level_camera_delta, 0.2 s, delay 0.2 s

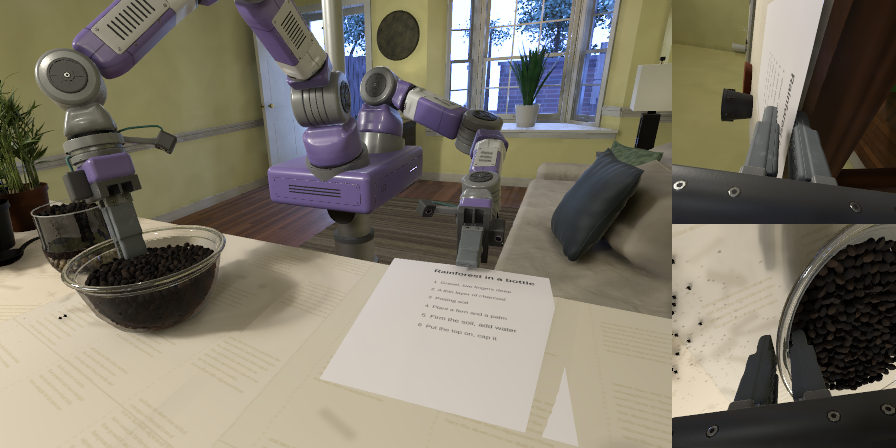R -294 202 489, 18 97 -18, 68 -26 -68, 17. L 174 267 506, -39 21 -90, 9 98 19, 15. Camera 1201, -2 35 94, 100 6 0

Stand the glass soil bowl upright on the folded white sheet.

R500500500500500500483 L500500500500500500485
